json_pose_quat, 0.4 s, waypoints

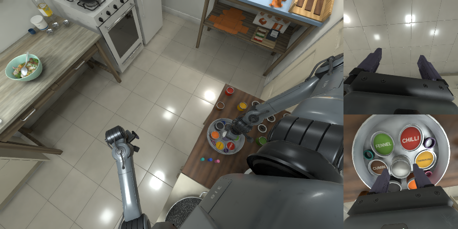R 80 -427 57, 0 0 -100, -21 98 0, 61. L 462 34 124, 0 0 -100, 0 100 0, 94. Base. Camera 199 -40 916, 25 -26 -93, -72 -69 0
{"right": {"position": [0.080, -0.427, 0.057], "rotation": [0.001, -0.106, 0.994, 0.001], "gripper": 0.061}, "left": {"position": [0.462, 0.034, 0.124], "rotation": [0.000, 0.000, -1.000, 0.000], "gripper": 0.094}, "base": [0.000, 0.000, 0.000]}

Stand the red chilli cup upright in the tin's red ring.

{"right": {"position": [0.118, -0.490, 0.090], "rotation": [0.000, -0.107, 0.994, 0.000], "gripper": 0.070}, "left": {"position": [0.462, 0.033, 0.124]}}
